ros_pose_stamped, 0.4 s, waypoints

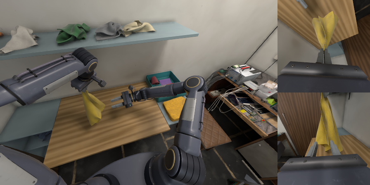R 489 29 1021, -1 99 -14, 100 1 0, 42. L 504 155 1177, 29 36 -88, -77 63 0, 2. Base. Camera 50 -23 1570, 65 -19 -73, -28 -96 0
right_pose: {position: {x: 0.4893, y: 0.0295, z: 1.0214}, orientation: {x: -0.531, y: -0.536, z: -0.463, w: 0.465}}
right_gripper: {position: 0.0424}
left_pose: {position: {x: 0.5041, y: 0.1554, z: 1.1768}, orientation: {x: -0.414, y: 0.878, z: 0.105, w: 0.217}}
left_gripper: {position: 0.0024}
base: {forward: 0.0000, left: 0.0000, turn_left: 0.000}

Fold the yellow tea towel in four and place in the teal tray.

right_pose: {position: {x: 0.4891, y: 0.0490, z: 1.0940}, orientation: {x: -0.532, y: -0.503, z: -0.494, w: 0.468}}
right_gripper: {position: 0.0393}
left_pose: {position: {x: 0.5035, y: 0.1553, z: 1.1766}, orientation: {x: -0.418, y: 0.876, z: 0.107, w: 0.217}}
left_gripper: {position: 0.0021}
base: {forward: 0.0001, left: 0.0000, turn_left: 0.000}
